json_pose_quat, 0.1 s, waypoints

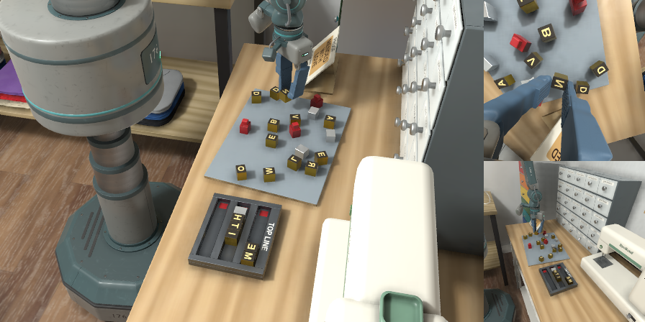R 486 -33 822, 1 0 -100, -64 77 0, 23. Camera 489 -1059 1581, -8 71 -70, 100 9 -2
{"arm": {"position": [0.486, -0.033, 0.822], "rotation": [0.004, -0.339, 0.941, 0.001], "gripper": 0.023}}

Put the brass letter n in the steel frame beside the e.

{"arm": {"position": [0.485, -0.040, 0.836], "rotation": [0.002, -0.337, 0.942, 0.001], "gripper": 0.000}}
